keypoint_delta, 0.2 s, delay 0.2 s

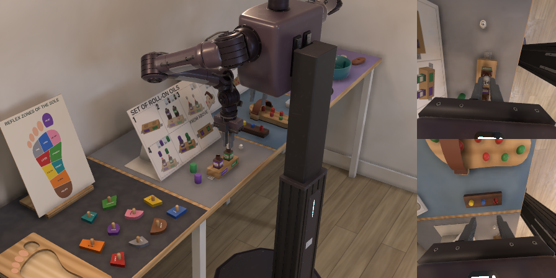R 218 1044 2125, -15 97 -21, 82 0 -58, 46. L 82 1096 1841, 1 100 1, 82 0 -57, 14. Base. Camera 1196, 0 50 86, 100 0 0

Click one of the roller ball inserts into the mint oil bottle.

R500500500500500500500500500 L500502499488500508511500492 B500500500
